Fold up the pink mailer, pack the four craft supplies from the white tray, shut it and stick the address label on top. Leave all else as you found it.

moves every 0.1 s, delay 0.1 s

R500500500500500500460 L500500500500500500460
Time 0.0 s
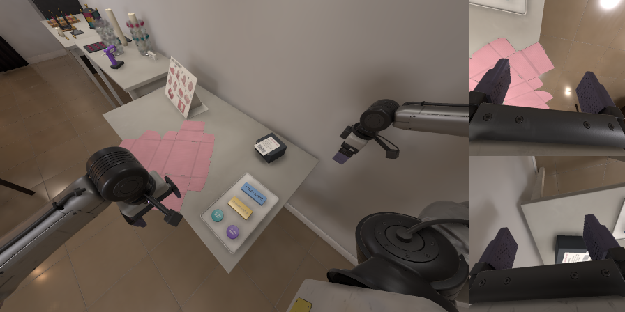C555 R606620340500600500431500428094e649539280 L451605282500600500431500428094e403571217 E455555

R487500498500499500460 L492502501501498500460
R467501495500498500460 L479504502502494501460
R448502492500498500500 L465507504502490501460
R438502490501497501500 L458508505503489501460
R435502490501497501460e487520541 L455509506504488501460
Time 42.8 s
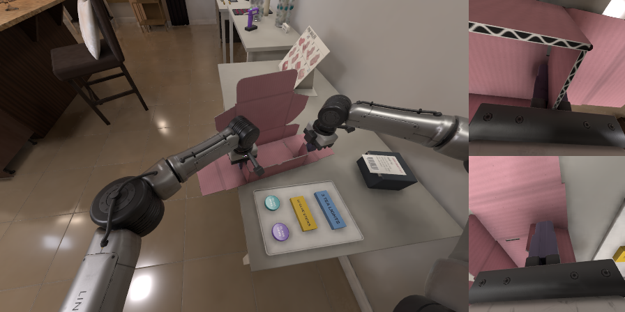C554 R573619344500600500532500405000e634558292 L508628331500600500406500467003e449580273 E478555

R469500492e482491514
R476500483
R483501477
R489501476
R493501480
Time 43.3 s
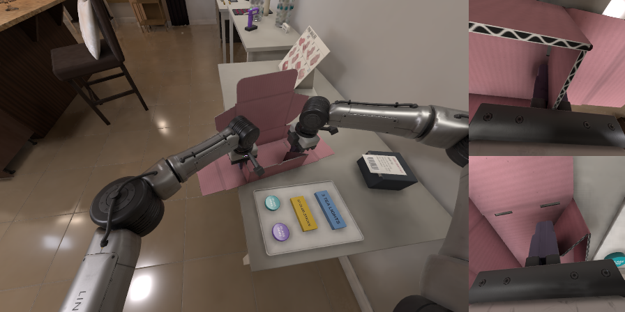C554 R559619340500600500532500405000e626554298 L508628331500600500406500467003e449580273 E478555

R495500485
R496500489
R497500493
R499501496
hold
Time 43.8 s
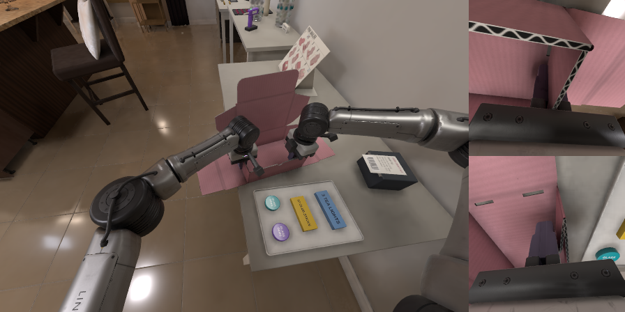C554 R556619333500600500532500405000e627555297 L508628331500600500405500468003e449580273 E478555

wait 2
R500498499
R500484502
R504469507499500502500
R518470518498500506500
R534482527496500511500e519504483
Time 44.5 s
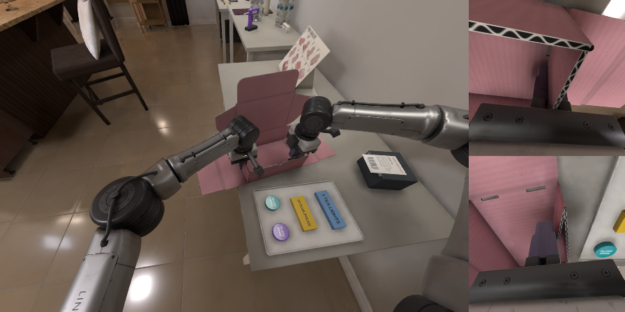C554 R556613335499600500532500405000e628553297 L508628331500600500405500468003e449580273 E478555

R543494533495500514500
R542503535495500515500
R535515538495500516500
R528525541495500517500
R521529544495500516500
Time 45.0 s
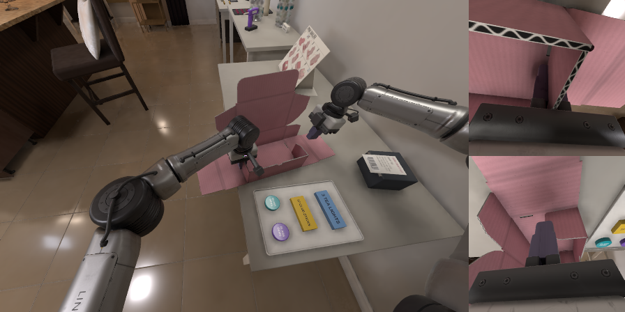C554 R575610352475597491532500405000e635558291 L508628331500600500405500468003e449579273 E478555

R514528546495500515500
R500523550496500511500e455511537
R484517548498500507500
R467509529500500503500
R462506503
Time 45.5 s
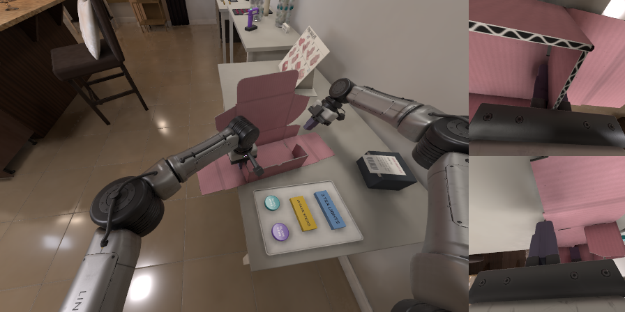C554 R578622377454587484533500405000e617565306 L508628331500600500405500468003e449580273 E478555

R482502478504502500500
R506500464508504499500e548490467
R510498458512505494500
R494496460513504488500
R477495465514503481500
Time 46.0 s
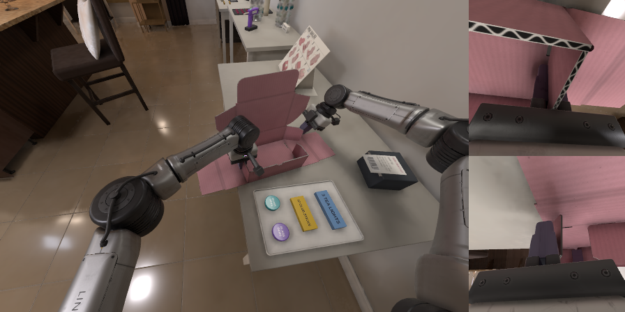C555 R572622368456589495528508404000e627562298 L508628331500600500405500468003e449579273 E478555

R471495469515502475500
R469495477515501477500e491488507
R470495487514501484500
R471498498515501493500
R473500506517500501500
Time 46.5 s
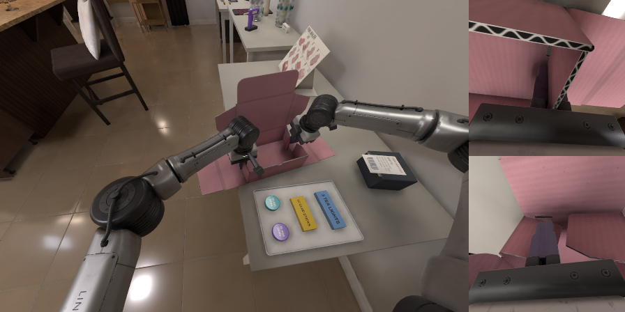C554 R559620355489597521531524408000e628557297 L508628331500600501405500468003e449580273 E478555

R477501510519500506500
R480500511521500507500
R483500509518500506500
R485500506513499505500
R490500503507499503500
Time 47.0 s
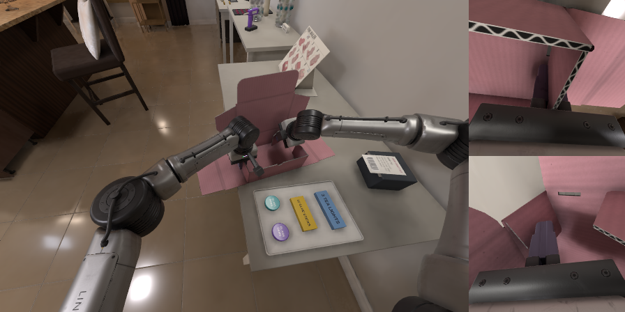C554 R548619359483584552527555421000e626559299 L508628331500600500405500468003e449580273 E478555

R496499500
R506488492495500499500
R516474484487501497500
R532468481480507500500
R544471483477515506500
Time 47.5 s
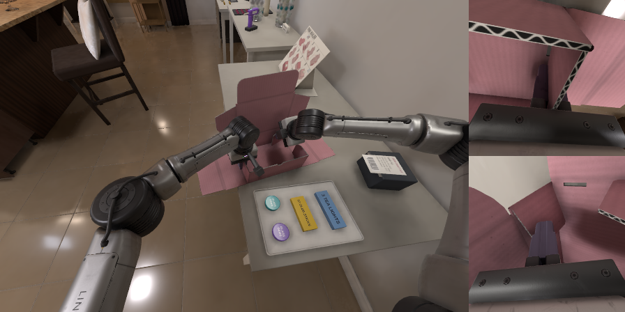C554 R548614357482584551527554420000e627557298 L508628331500600501405500467003e449580273 E478555

R551480489476523512500e528502472
R552490495477528516500
R548500502475530517500
R542507507472528516500
R536510510471526516500
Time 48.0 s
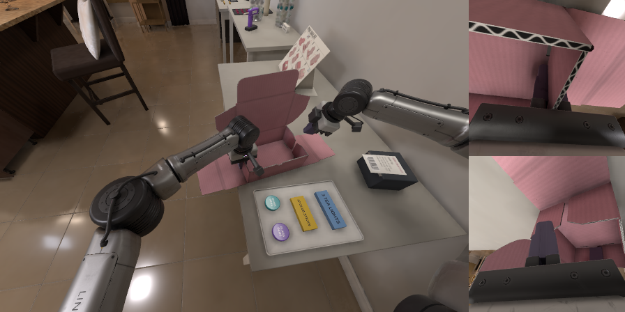C555 R574605355475595517478511403000e640559286 L508628331500600500405500467003e449579274 E478555

R533511511470525516500
R532512512470525515500
R531511513470524515500
R531511513470524515500e484504517
R531510513471525515500e483512520
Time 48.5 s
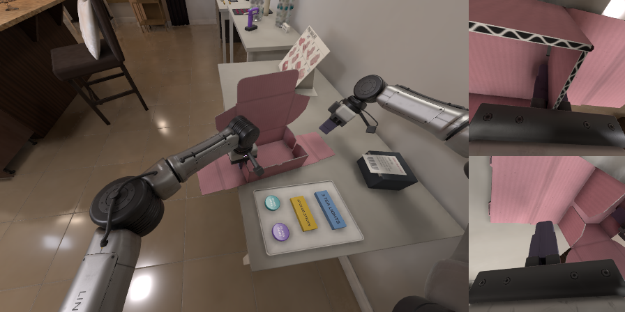C554 R589610361452587486446458427000e637562290 L508628331500600500405500467003e449580273 E478555

R530509514472524514500e479518522
R529509513473522514500e475527523 Le499505499
R518506509482515509500e480522517
R508504503492507504500
hold
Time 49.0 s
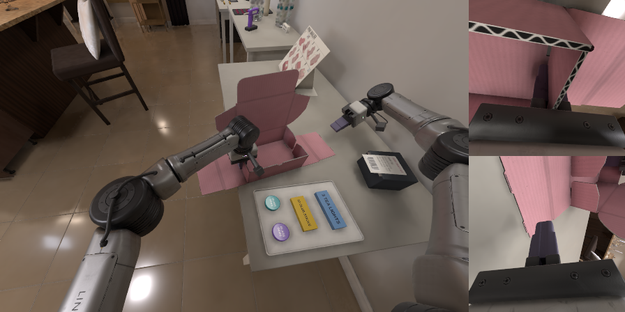C554 R603614368426562474442422478000e626571300 L508628331500600500405500467003e449579273 E478555

hold
hold
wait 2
R500502498
hold
hold
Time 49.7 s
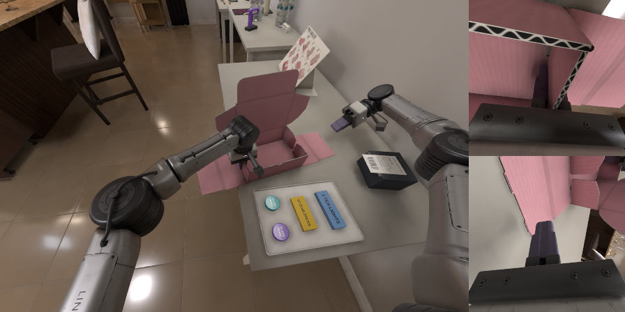C554 R604615368425561474442421480000e626572300 L508628331500600500405500467003e449579273 E478555

hold
R502508499 L499509499500499497500
R503517500 L499509499501499495500
R503524500e492518505 L499509499502500493500
R502525501e491520503 L499509499502500494500
R503524500e491519504 L499509499501500496500
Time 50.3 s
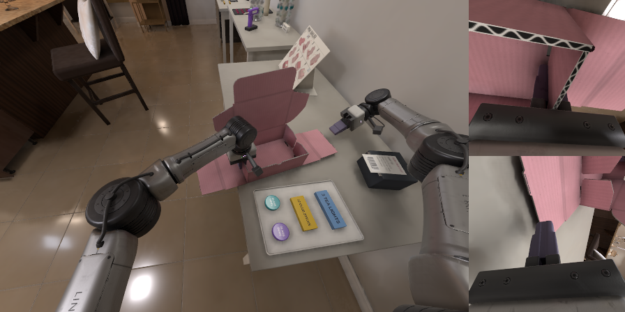C555 R604620368425561474442421480000e624576301 L508628331505600502406506467003e446581273 E478555

R500520499e494514502
R487512495
R472503490500500499540
R473480489501500497540
R483456493502500495540
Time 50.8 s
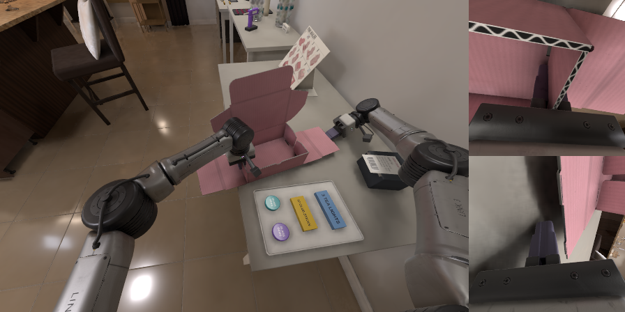C555 R600629367426562474442421480000e625580300 L507628331508600503406509468003e445581273 E478555

R484452494501500498540 L501509499
R480464492499500503540
R476478489497500507540
R473487487496499508540
R471495487496499509540
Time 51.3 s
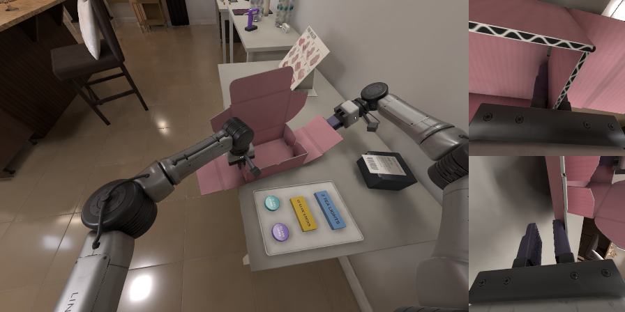C554 R590610363425561475442421480024e633573293 L507628331507600503406508468003e444581273 E478555

R474499489497500510500
R478504490497500509500e502503497
R481508490497500508500e501502499
R483513491
R484519492
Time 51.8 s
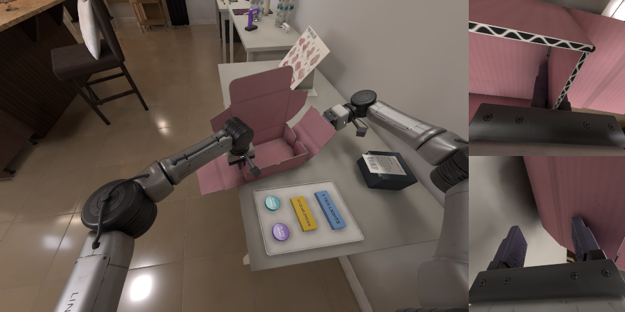C554 R578610358417547471455412485064e634575292 L507628331508600503406509468003e444581273 E478555

R487511493501500499500 L501509499499499500500
R488497493501500497500 L501509499499499502500
R488488492502500493500 L501509499498499504500
R484487491503500490500 L501509499498500505500
R480491490505500488500 L501509499498500504500
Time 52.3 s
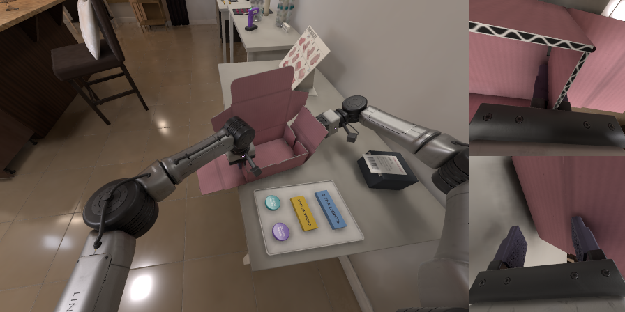C555 R570612354418550472452414484064e636574291 L507628331505600502406506467003e446581273 E478555

R476494489505500486496 L501509499498500504500
R475498488505500483500
R474500489506499481491
R480504491508499477500
R490509495509500473496e489487510
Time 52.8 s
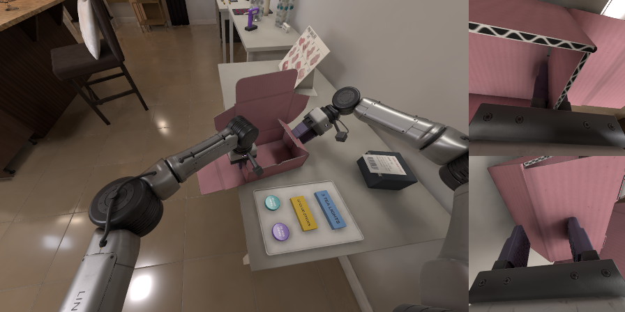C555 R559609349435573478431432477054e635570292 L507628331501600501405501468003e449580273 E478555

R497513497509500470500
R499517498509500470492
R501520499509500471500 L500509498500499500500
R501522499508500474494
R502522499506500480500
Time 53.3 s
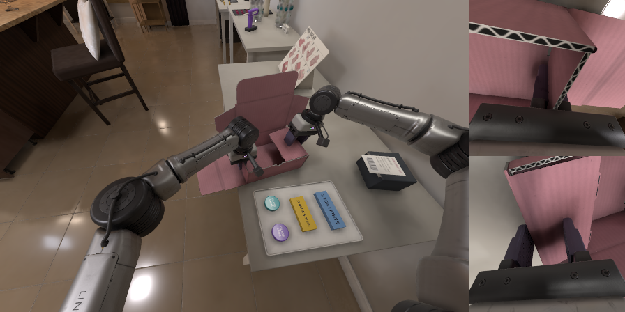C554 R557615348479598493408478469043e628566298 L507629331500600500405500468003e449580273 E478555

R501523498504500488495 L500509498500499500519
R503522498502500494500e496502503
R502522498500500498490e499503501
R506516499499500500472e500503500 L499507498
R507510499 L498504498
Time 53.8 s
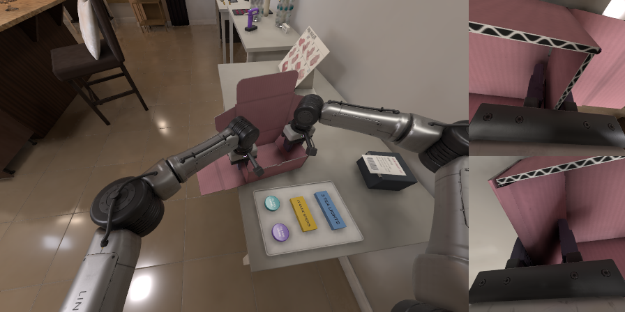C554 R558623349500600501405500468027e624565301 L508629331500600501406500467018e449580273 E478555

R507508499 L498501497
L499498498
R505507499
R505505499 L501499499
R505503499
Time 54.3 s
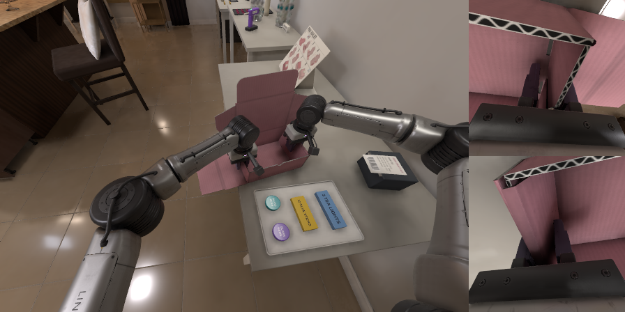C555 R559623349498600500405498468021e625565300 L507628331500600500406500467022e449580274 E478555

R504501499
R503500500
R503498500
hold
R501500500
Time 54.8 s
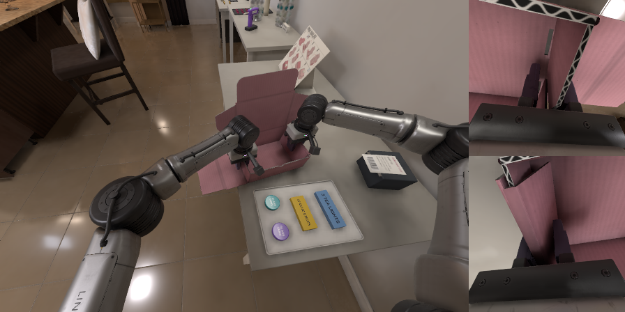C555 R560622349498600500405498468019e626565300 L508628331500600500406500467022e449579274 E478555

hold
hold
R501499500 L500500500
R501497500
R500497500
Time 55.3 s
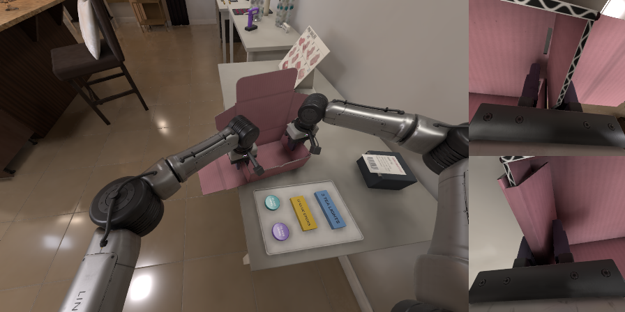C555 R561622349498600500405498468018e626565300 L507628331500600500406500467022e449579274 E478555

R500499500
hold
hold
hold
R500499500
R500497500
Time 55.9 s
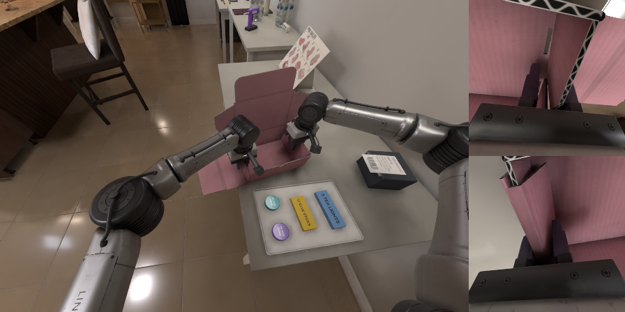C555 R560621349499600500405499468017e626565300 L508628331500600500406500467022e449579274 E478555

R500497500
hold
hold
hold
hold
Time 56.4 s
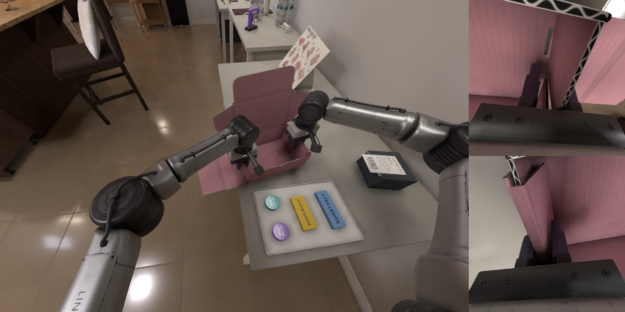C555 R560620349499600500405499468015e626564300 L508628331500600500406500467022e449579274 E478555

hold
hold
hold
hold
R500498500
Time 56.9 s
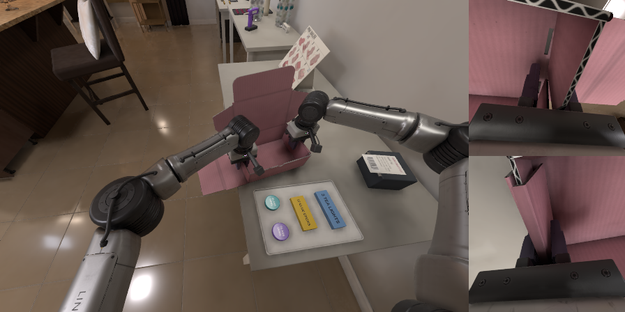C555 R560620349499600500405499468014e626564300 L508628331500600500406500467022e449579274 E478555

R500496500
hold
hold
hold
R500497501
R500495501
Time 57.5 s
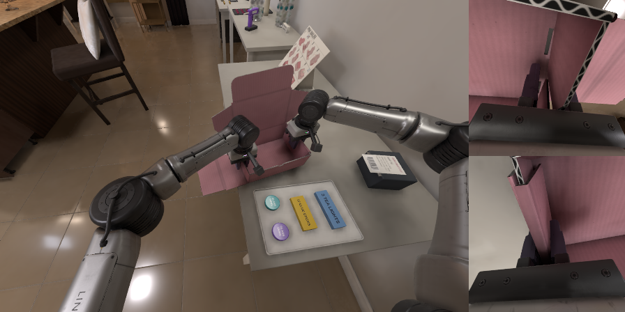C555 R560619349500600500405499468012e625564300 L508628331500600500406500467022e449579274 E478555

R500496500
hold
R500499500500500501500
hold
hold
R500503500
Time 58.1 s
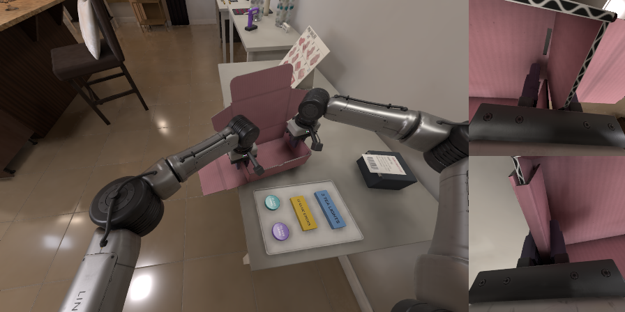C555 R561618350501600500405501468012e625564300 L508628331500600500406500467022e449579274 E478555

R500507500
R500510500
R500510500
hold
hold
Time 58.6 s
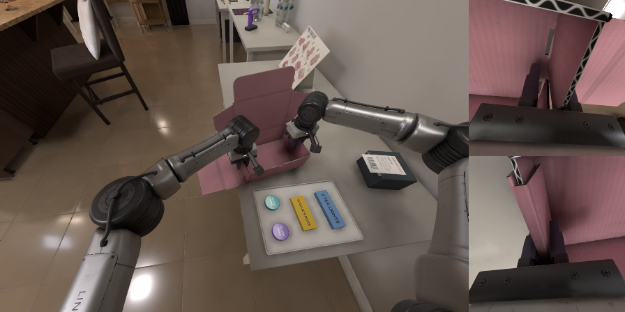C555 R561621350499600500405499468011e625565300 L508628331500600500406500467022e449579274 E478555

hold
R501505500502500492506
R503509501505500486500
R504512501506500482500
R504514501506500481500
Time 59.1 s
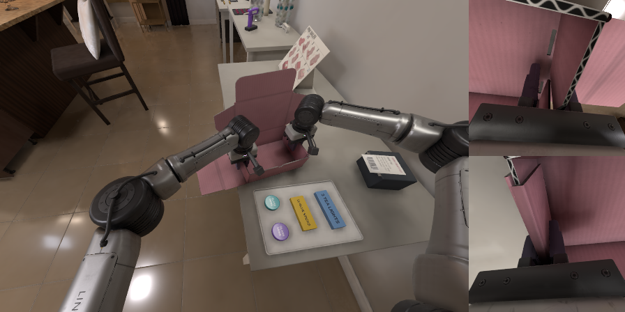C555 R561623350506600502406507468011e624565302 L508628331500600500406500467022e449579274 E478555

R504519501505500485506e484500511
R503524500502500491506
R502528499501500494506
R502528498501500495506
R502523497
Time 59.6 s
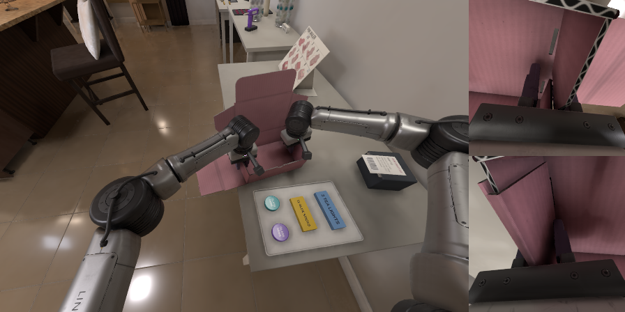C554 R561626350521598508408522468021e620564304 L508628331500600501406500467022e449580273 E478555

hold
hold
hold
hold
hold
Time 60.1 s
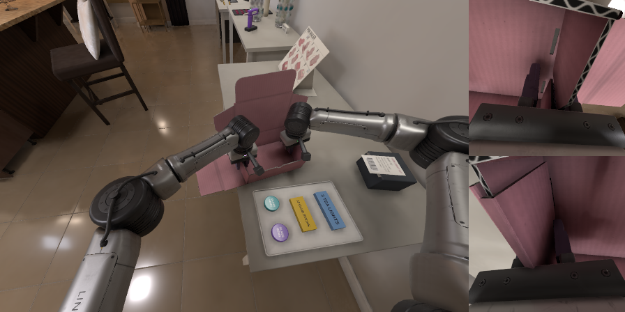C554 R561627350521597509408523468021e619565304 L508628331500600501406500467022e449580273 E478555

R502522497
hold
R502523497
hold
hold
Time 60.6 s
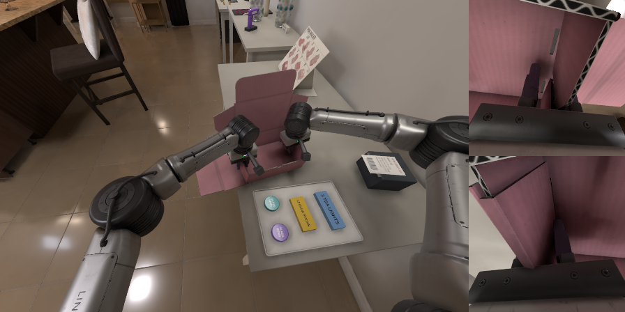C554 R561627350521597509408523468021e619565304 L508627331500600501406500467022e449580273 E478555

hold
R500517496498500503490 L498482497
R499512496495500510500 L496462496500500499500
R497507496494500516500 L490450494501500495500
R497502496494499517482 L483453489503500489500e462482495
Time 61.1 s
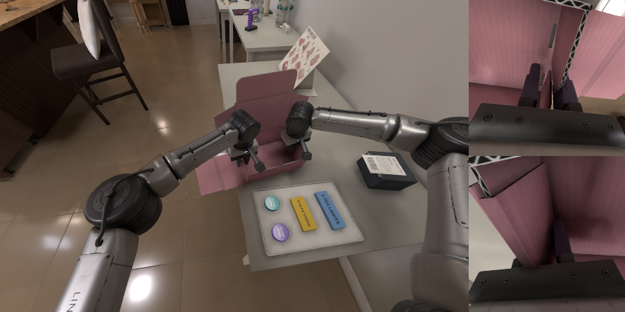C554 R561627350516599506407517468018e621565303 L507620331501600501406501467022e448576274 E478555

R499501497496500511500 L469467482506500479500e432499484
R500502498499500504500 L457484476509501472478e413524470
L450500473510500470500e412540458
L449508473509500471500
L451515474508500473500
